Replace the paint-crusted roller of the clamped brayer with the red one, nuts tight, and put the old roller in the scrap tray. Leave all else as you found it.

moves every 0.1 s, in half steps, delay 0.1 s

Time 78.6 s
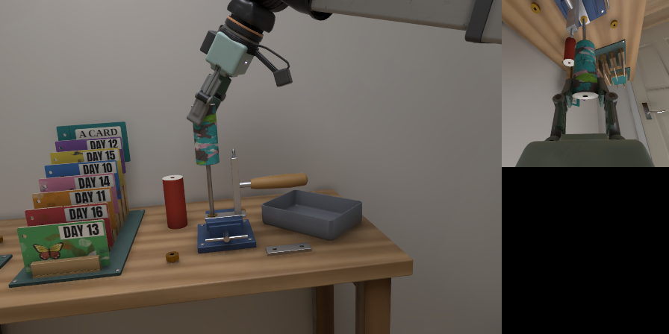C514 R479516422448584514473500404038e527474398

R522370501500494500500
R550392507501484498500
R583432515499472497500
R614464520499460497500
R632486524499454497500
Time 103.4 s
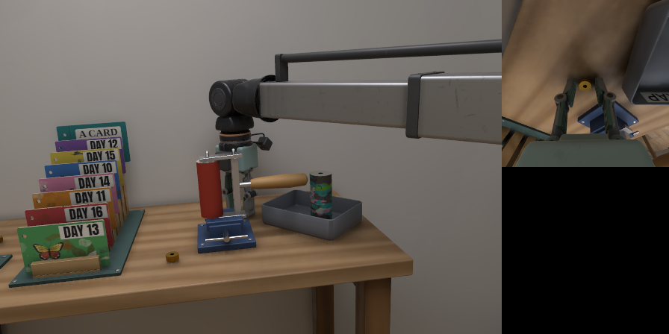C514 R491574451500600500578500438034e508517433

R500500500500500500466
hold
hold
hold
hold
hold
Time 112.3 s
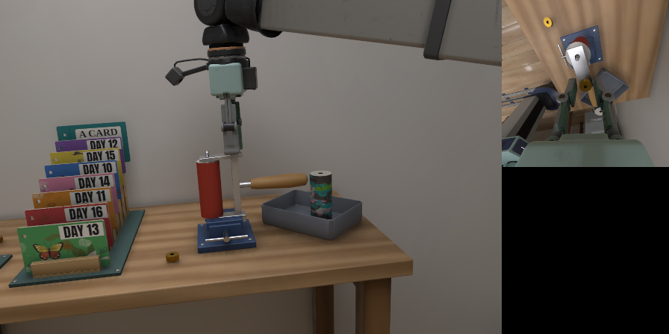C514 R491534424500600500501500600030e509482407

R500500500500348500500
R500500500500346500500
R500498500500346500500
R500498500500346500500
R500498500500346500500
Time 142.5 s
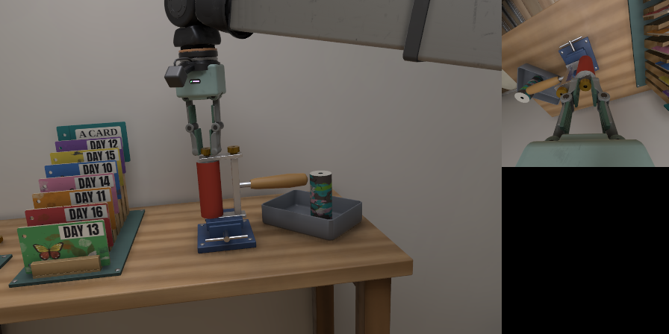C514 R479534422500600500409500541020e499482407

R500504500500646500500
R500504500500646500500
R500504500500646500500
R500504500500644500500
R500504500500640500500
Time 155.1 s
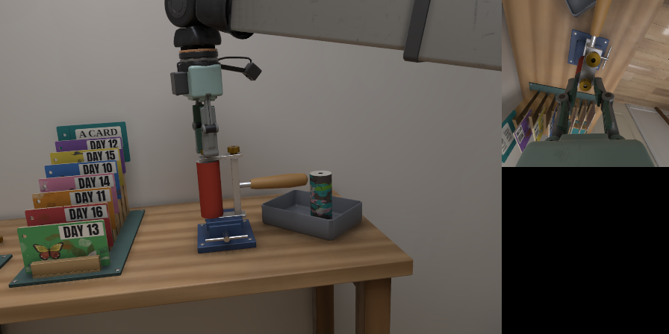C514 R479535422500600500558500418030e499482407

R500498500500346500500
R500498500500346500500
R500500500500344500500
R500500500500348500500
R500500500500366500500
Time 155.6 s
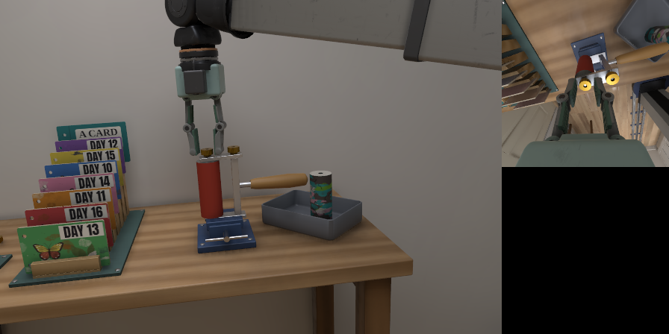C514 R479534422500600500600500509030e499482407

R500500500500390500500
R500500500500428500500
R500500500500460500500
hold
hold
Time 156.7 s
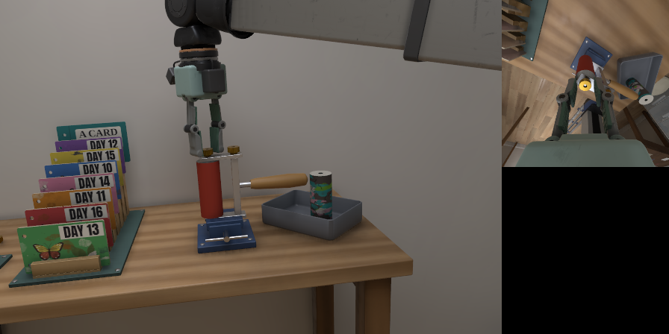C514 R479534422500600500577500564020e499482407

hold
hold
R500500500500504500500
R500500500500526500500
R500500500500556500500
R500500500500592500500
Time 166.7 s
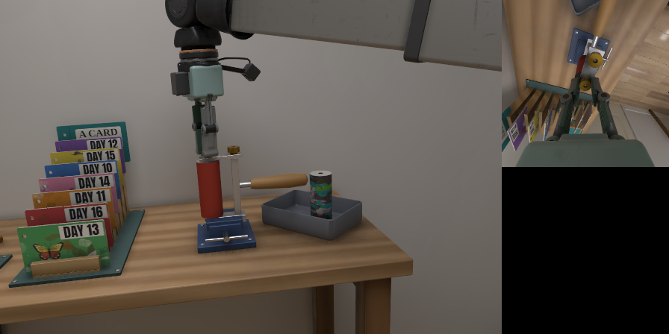C514 R479535422500600500527500404020e499482407

R500504500500648500500
R500504500500648500500
R500504500500646500500
R500504500500646500500
R500504500500646500500
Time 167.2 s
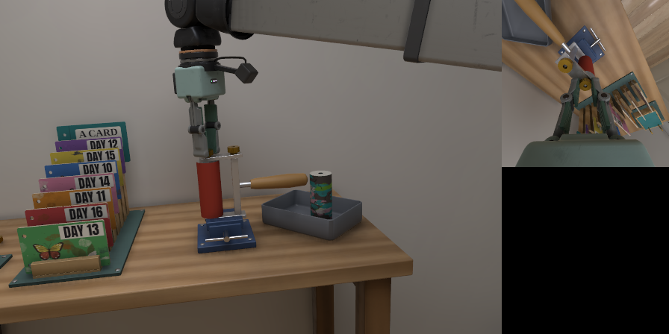C514 R479535422500600500434500425020e499482407

R500504500500648500500
R500504500500648500500
R500504500500648500500
R500504500500648500500
R500502500500648500500
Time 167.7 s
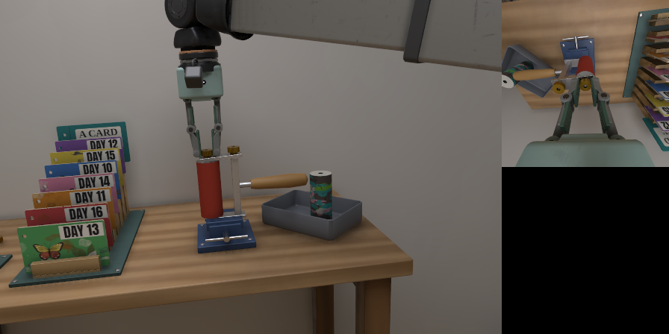C514 R479535422500600500401500514020e499482407

R500502500500648500500
R500502500500648500500
R500502500500648500500
R500502500500648500500
R500502500500646500500
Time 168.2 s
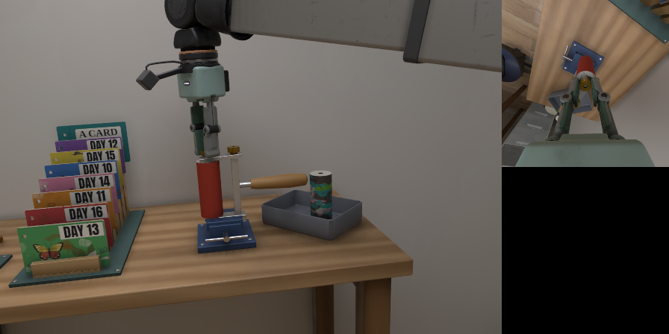C514 R479535422500600500457500590021e499483407

R500502500500626500500
R500502500500602500500
R500502500500566500500
hold
hold
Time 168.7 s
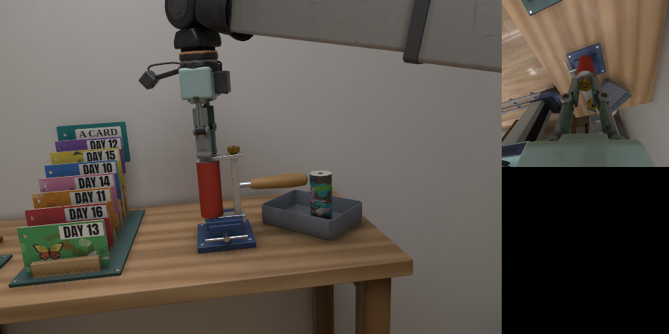C514 R479535422500600500520500598020e499483407

hold
hold
hold
R500500500500500500511
hold
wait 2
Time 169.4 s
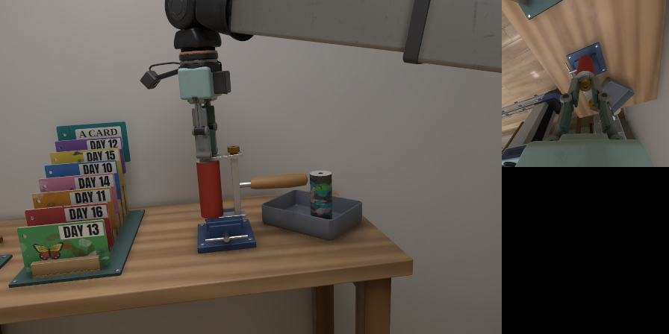C514 R479535422500600500522500598031e499483407

R500498500
R500486500
R500474500500498500500
R504470502500486500500
R508474501500472500500
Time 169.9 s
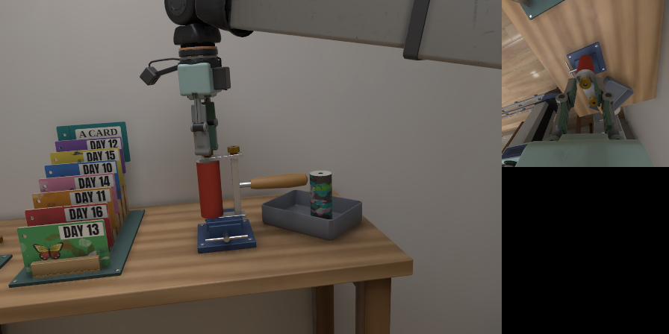C514 R480532422500600500520500598031e499480407

R510482502500458500500
R513488501500450500500
R514492502500448500500
R516496503500446500500
R516498503500446500500
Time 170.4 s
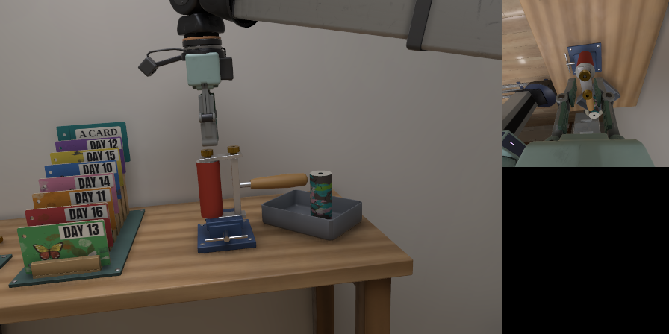C514 R482530423500600500489500599031e501478407

R516498503500446500500
R515498500500448500500
R515500500500448500500
R515500500500446500500
R514500502500446500500
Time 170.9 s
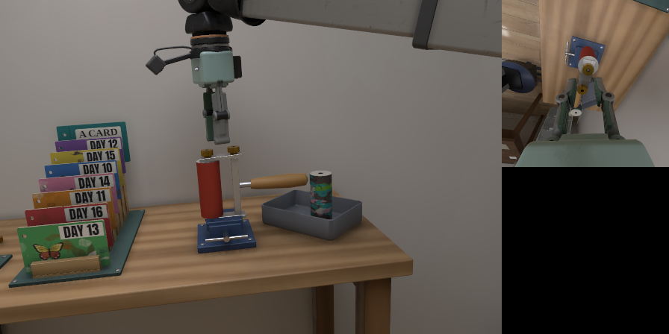C514 R485530423500600500454500589031e504478407

R516500503500446500500
R514502502500446500500
R514502502500446500500
R514504502500446500500
R514504502500448500500
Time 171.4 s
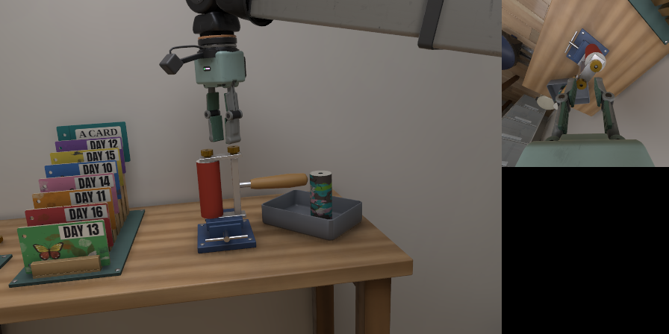C514 R488530423500600500425500566031e507478407

R514506502500448500500
R513508501500450500500
R513512501500452500500
R508518501500466500500
R506524501
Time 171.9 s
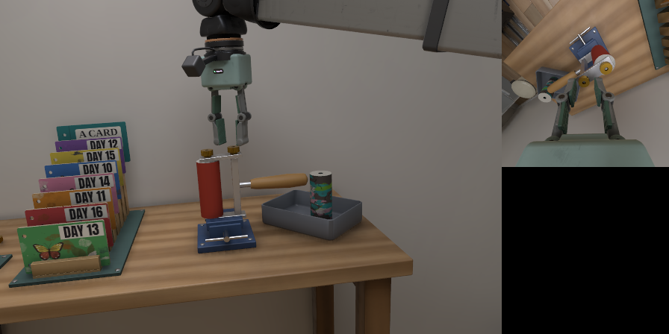C514 R490531423500600500408500540031e509479407

R502520501
hold
hold
R500502500
hold
hold
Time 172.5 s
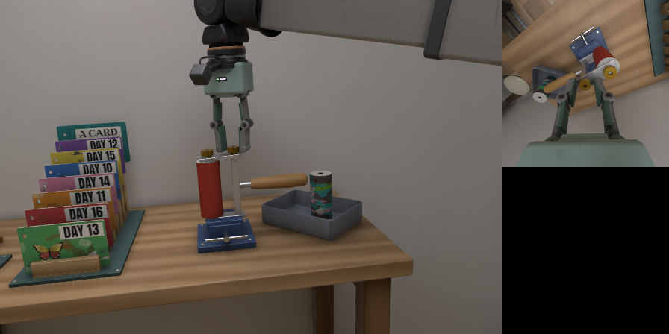C514 R491534424500600500406500535031e510482407

R500500500500500500469
hold
hold
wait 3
R500500500500514500500
R500500500500538500500
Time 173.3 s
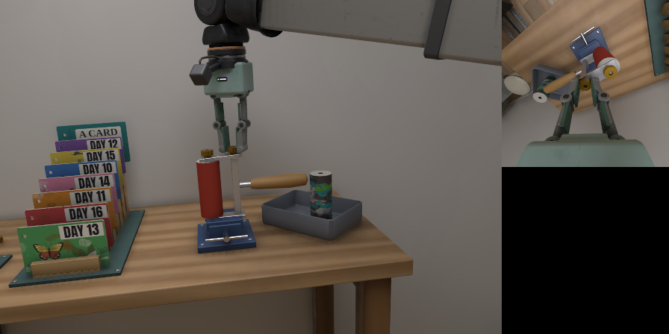C514 R491534424500600500406500535020e510482407

R500500500500572500500
R500500500500606500500
R500502500500632500500
R500502500500646500500
R500504500500652500500
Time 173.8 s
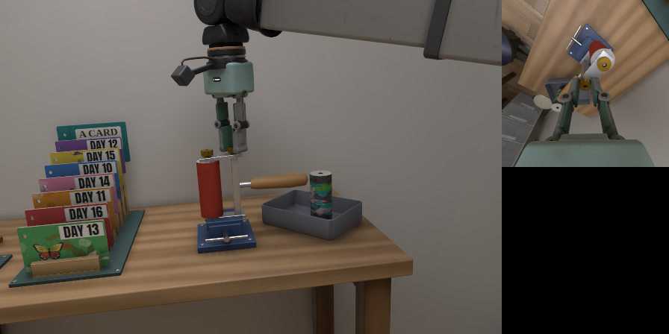C514 R491534424500600500441500581020e509482407

R500504500500654500500
R500504500500644500500
R500504500500622500500
R500502500500590500500
R500502500500554500500
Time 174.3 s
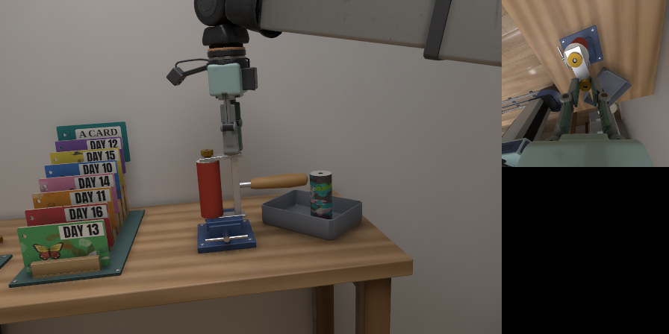C514 R491535424500600500531500595021e509482408

hold
R500502500500510500500
hold
hold
hold
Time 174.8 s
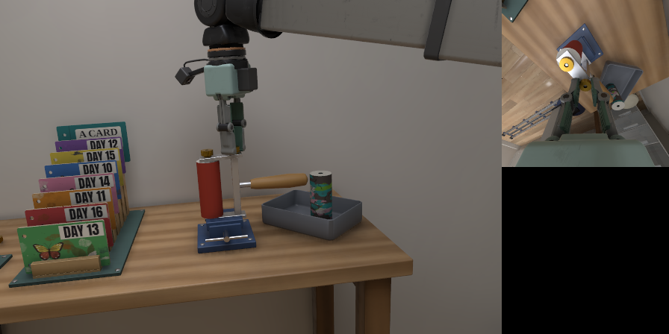C514 R491535424500600500546500589020e510482408

R500502500500500500518
hold
hold
hold
hold
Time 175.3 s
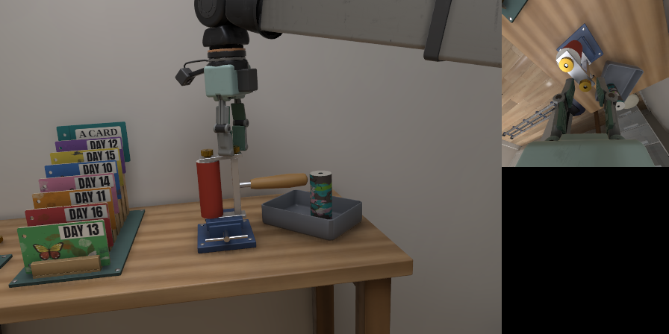C514 R491535424500600500546500589038e510483407

hold
R500494500
R500482500
R504470495503496503500
R511456490509488509500
R519450482517478516500
R525450478521472521500
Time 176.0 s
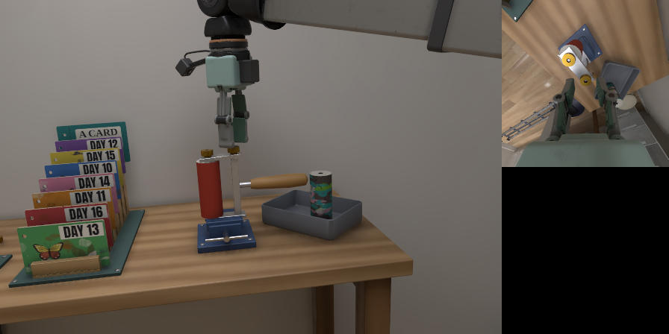C514 R492529422496600504542498591038e513477404

R528454477525468522500
R529456476525466522500
R529456476528466521500
R529458476529466519500
R525462478528470517500
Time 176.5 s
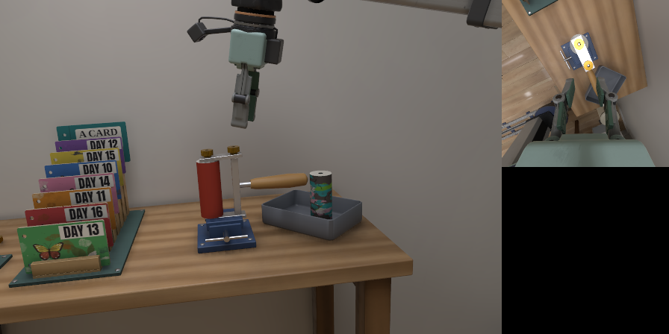C514 R498520418479596518522487597038e528472392

R521468483522476514500
R515478487516484509500
hold
hold
hold
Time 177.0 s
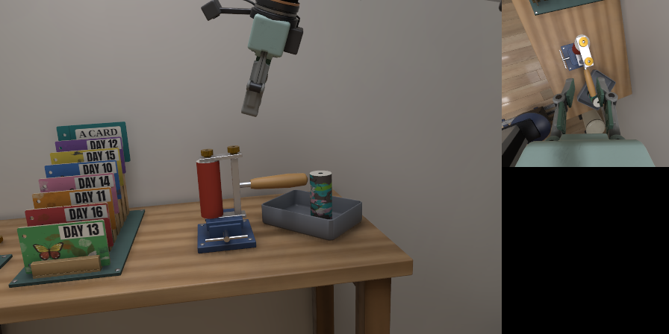C514 R500516415471592525512477597038e535471385

hold
hold
hold
hold
hold
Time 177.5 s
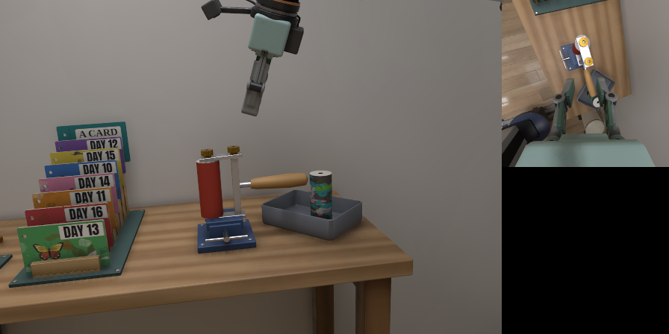C514 R500516415471592525512477597038e535471385

hold
hold
hold
hold
hold
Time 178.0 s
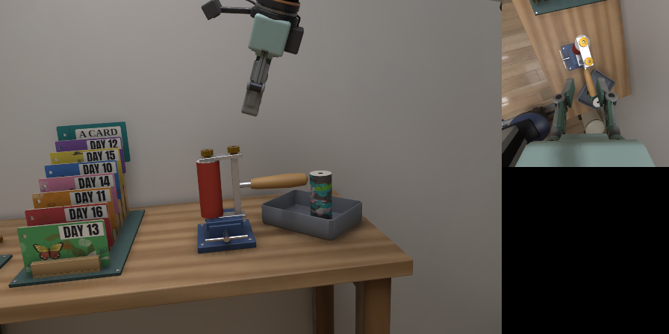C514 R500516415471592525512477597038e535471385

done
